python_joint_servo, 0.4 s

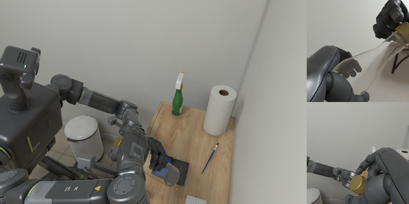R joints 133 17 -118 32 15 106 144, 530 -89 1169, -62 40 -68, 19 91 36, 29, tips 16 16 124, 15 76 125, 6 44 67, -10 41 59, -21 39 54. L joints 72 18 -48 102 9 -23 96, 609 -87 1074, 30 -94 -13, -73 -14 -67, 40, tips 14 -18 123, 20 -74 125, 3 -72 125, -12 -75 121, -28 -83 109. Torso joints 147. Camera 744 -426 1666, -23 71 -67, 95 31 0
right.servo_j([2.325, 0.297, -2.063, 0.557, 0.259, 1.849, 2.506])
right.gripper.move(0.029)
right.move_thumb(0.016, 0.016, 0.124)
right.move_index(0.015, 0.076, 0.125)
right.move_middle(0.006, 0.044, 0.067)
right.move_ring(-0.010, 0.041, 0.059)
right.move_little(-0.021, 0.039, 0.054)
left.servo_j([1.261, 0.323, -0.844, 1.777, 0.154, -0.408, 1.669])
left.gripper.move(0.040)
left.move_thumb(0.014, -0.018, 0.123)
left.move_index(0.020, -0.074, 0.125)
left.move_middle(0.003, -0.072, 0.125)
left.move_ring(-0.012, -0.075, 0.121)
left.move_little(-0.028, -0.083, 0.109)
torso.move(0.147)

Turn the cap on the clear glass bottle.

right.servo_j([2.483, 0.609, -2.122, 1.116, 0.288, 1.296, 2.412])
right.gripper.move(0.034)
right.move_thumb(0.015, 0.013, 0.124)
right.move_index(0.015, 0.080, 0.125)
right.move_middle(0.006, 0.044, 0.073)
right.move_ring(-0.010, 0.041, 0.065)
right.move_little(-0.021, 0.039, 0.058)
left.servo_j([1.262, 0.325, -0.844, 1.777, 0.154, -0.403, 1.668])
left.gripper.move(0.025)
left.move_thumb(0.015, -0.049, 0.116)
left.move_index(0.020, -0.055, 0.121)
left.move_middle(0.004, -0.061, 0.121)
left.move_ring(-0.012, -0.071, 0.120)
left.move_little(-0.028, -0.081, 0.109)
